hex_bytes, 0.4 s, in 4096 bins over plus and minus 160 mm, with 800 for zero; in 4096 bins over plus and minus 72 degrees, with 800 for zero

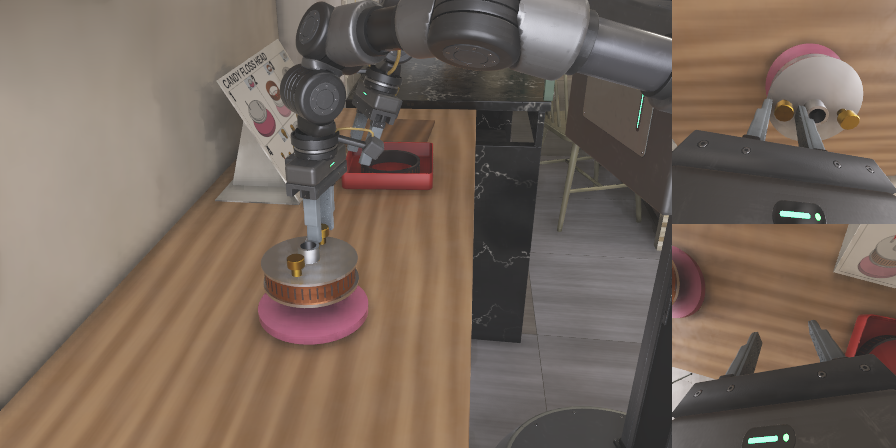R 25 413 1111, -33 94 -9, -27 0 96, 66. L -44 437 853, 0 100 0, -41 0 -91, 33. Base. Camera 562, -2 45 89, 100 5 0

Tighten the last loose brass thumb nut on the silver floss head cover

80080080080080080065F80780A7FE80180362FF8D800800800
